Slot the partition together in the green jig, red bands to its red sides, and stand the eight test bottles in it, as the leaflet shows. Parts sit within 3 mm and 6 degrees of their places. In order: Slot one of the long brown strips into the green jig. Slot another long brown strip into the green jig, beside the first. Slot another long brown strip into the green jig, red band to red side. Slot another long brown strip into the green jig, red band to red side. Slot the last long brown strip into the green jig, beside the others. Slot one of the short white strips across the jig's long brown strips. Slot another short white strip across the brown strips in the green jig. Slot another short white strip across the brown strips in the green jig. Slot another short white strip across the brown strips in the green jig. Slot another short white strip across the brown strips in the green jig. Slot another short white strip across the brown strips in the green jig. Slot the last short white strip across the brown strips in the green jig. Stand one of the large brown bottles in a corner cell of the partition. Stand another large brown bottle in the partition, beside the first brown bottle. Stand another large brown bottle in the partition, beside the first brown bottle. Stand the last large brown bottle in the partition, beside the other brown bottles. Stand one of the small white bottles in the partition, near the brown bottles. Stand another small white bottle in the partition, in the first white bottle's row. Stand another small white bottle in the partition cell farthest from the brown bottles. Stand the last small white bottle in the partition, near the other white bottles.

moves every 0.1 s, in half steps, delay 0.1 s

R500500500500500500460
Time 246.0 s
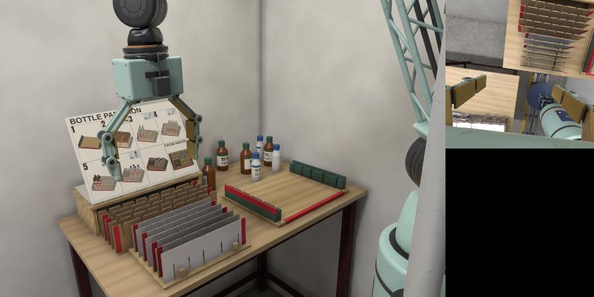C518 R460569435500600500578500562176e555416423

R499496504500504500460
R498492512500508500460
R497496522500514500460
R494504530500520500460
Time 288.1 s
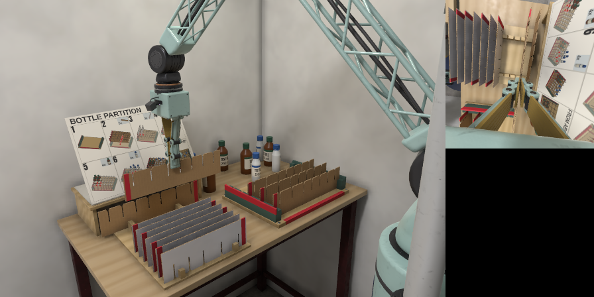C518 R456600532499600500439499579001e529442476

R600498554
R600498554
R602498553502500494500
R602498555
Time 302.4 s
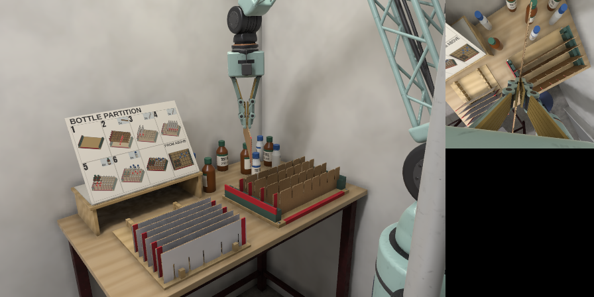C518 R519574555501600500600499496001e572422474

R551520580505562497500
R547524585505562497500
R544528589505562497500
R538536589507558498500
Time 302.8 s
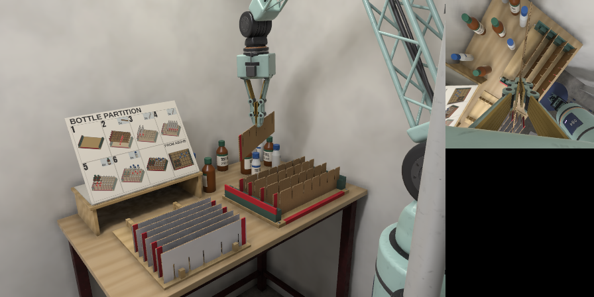C518 R530578571502600500588498452001e574426485

R532542580506552500500
R521550556506534500500
R511556531504518499500
R503572511
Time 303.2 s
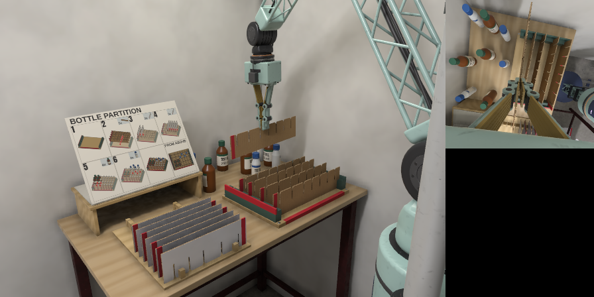C518 R537586587503600500565498424001e574433499

R499584504
R498582499
R500566500
R500550500
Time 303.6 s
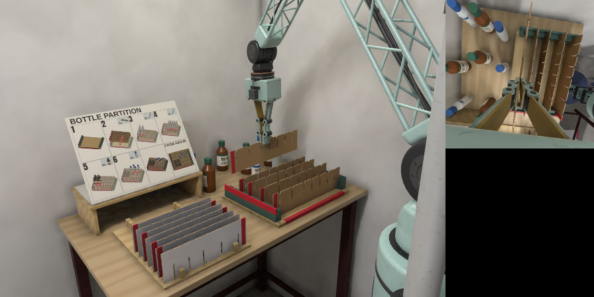C518 R537602588503600501562499422001e571440506

R500538500
R500520500
R500508500
hold
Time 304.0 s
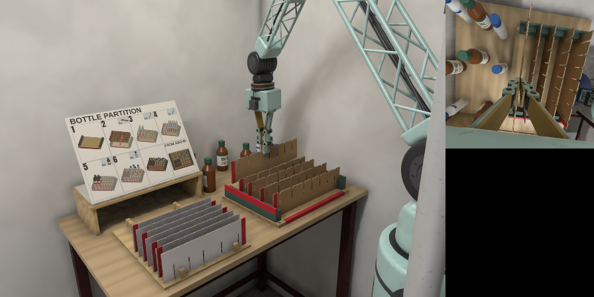C518 R537611588503600502562499422001e569443510

hold
hold
R500508500
R500516500
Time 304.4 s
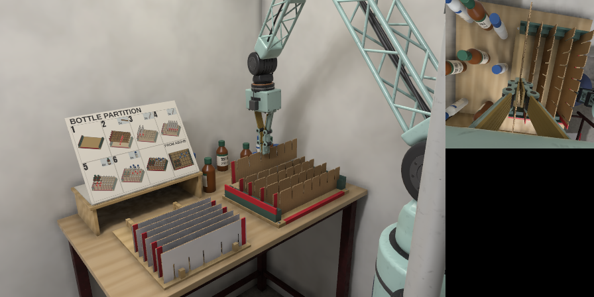C518 R537611588503600502562500422001e569443510

R500522500
R500522500
R496522499502500501500
R495522496
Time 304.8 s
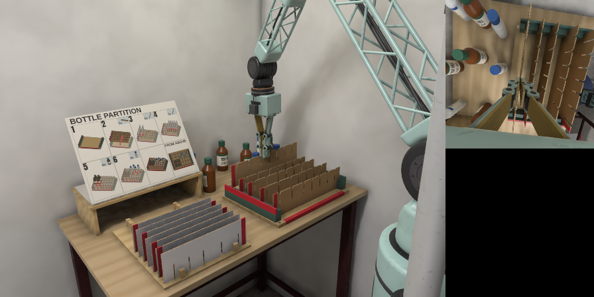C518 R537615588503600502562499422001e568445512

R497522497
R500522500
R500526500499500502500
R502528501497500503500
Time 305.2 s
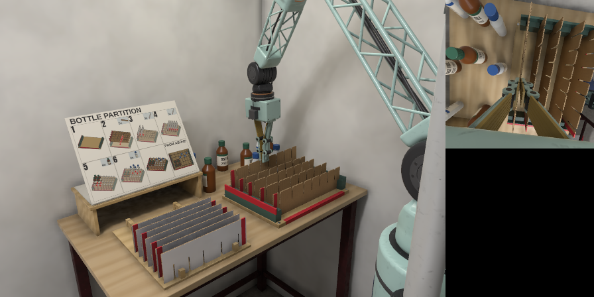C518 R537620588503600502562500422001e567447514

R503530503497500503500
R503528503499500504500
R502520501499500502500
R502510501
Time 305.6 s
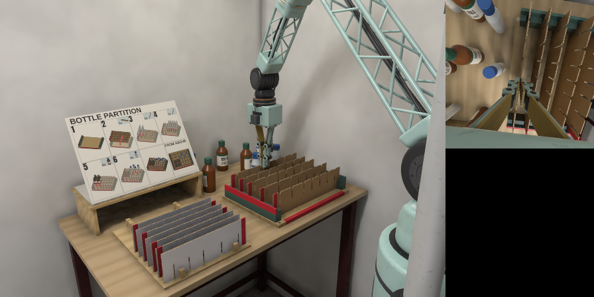C518 R537626588500600500562500422001e567450519

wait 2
R500502500
hold
R500502500500500500510
R500502500500500500506
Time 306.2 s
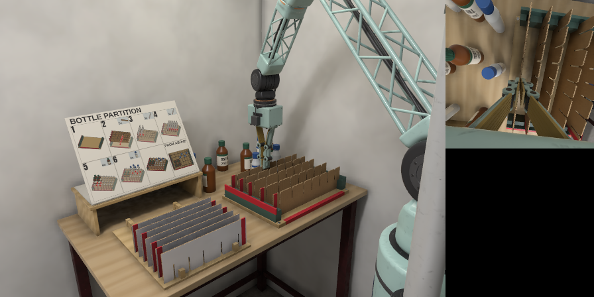C518 R537626588500600500562500422001e567451519

hold
hold
hold
hold
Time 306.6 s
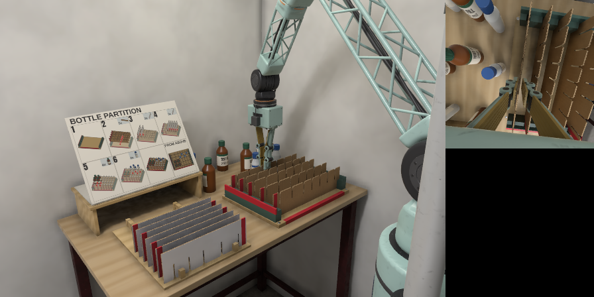C518 R537627588500600500562500422012e567451519

hold
hold
hold
R500480500
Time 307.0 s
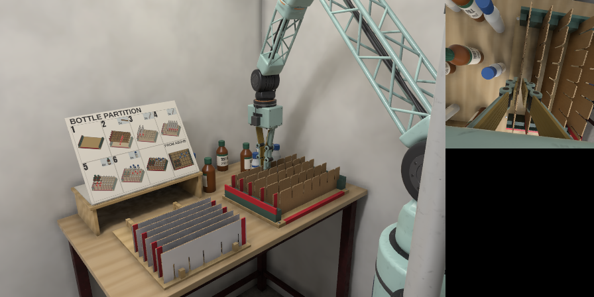C518 R537627588500600500562500422012e567451519

R499462497
R491452491
R478458478
R458470454
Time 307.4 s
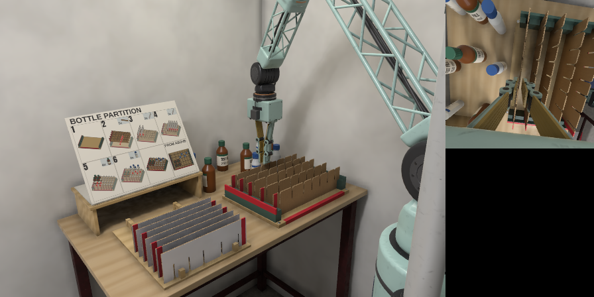C518 R536619587500600500562500422012e568447516

R440478434
R431490422
R427494421
R428496419
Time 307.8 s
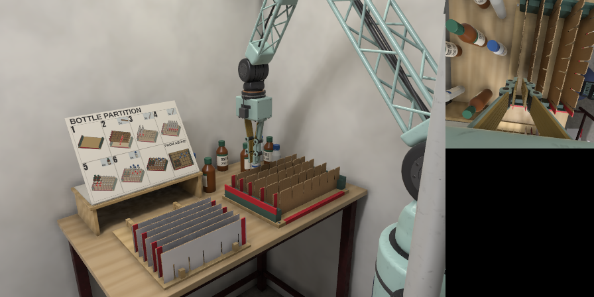C518 R524615573500600501562500422012e563442506

R426498418
R426498418
R426498418
R428498419
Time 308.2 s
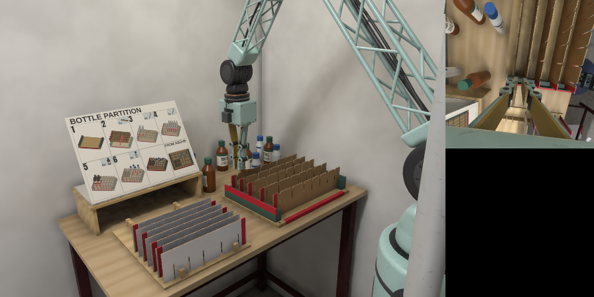C518 R508615556501600501562500422012e554439496

R426498418
R426498418497502503500
R426500418
R426498418
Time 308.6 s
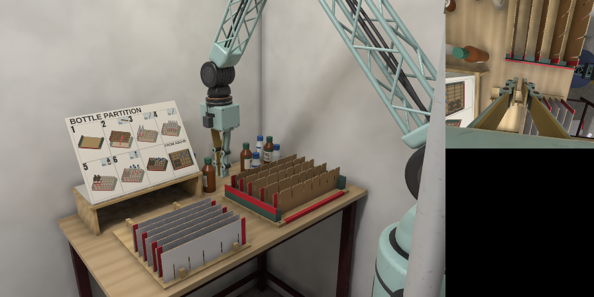C518 R493614539501600501562501421012e545438486

R426498418
R426498418
R426498418
R426498418
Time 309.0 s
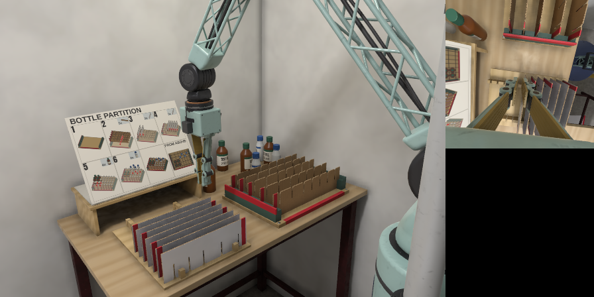C518 R477614522501600501562501421012e536438477

R426500418
R426504418
R429508422
R441518436
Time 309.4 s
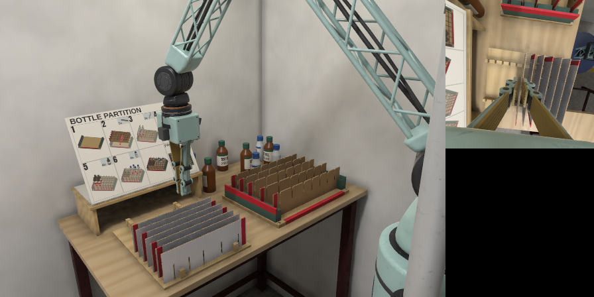C518 R462614505501600501562501421012e528439467

R456528454
R475534475
R492530493
R499520502
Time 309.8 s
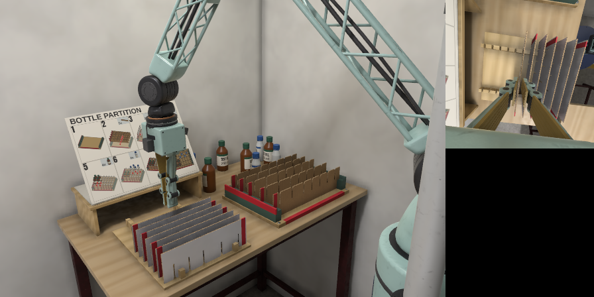C518 R454620496501600501562500421012e520442462

R501508503
hold
R500500500
hold
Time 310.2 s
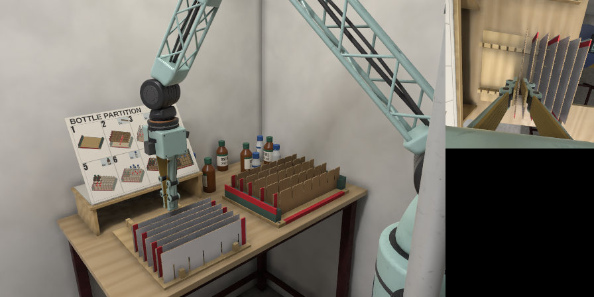C518 R454621497500600500562500421012e519444464

hold
R500512500
R500524500
R500530500
R500528500
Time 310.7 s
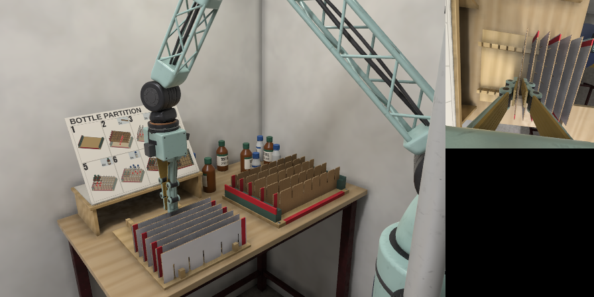C518 R454624497500600500562500421012e518445464

R500524500
R500520500
R502510501
hold
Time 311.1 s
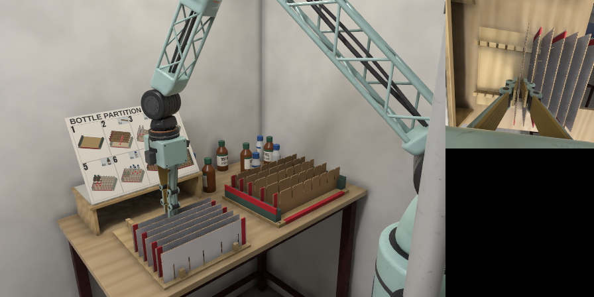C518 R454629497500600500562500421012e515448466

R500500500
R500500500500500500488
hold
R500500500
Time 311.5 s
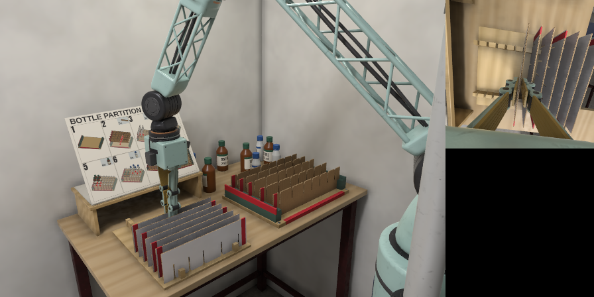C518 R454629497500600500562500421010e514448466

hold
hold
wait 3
R500488500
R500474500
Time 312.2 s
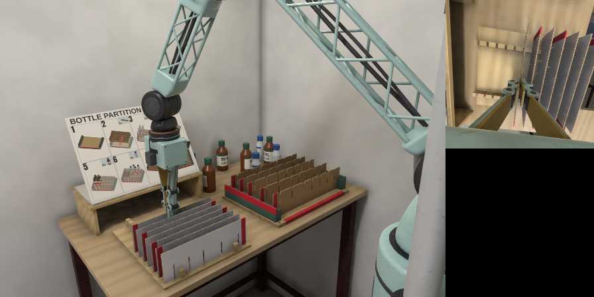C518 R454629497500600500562500421001e514448466

R500466500
R500466500
R500456500
R500442500
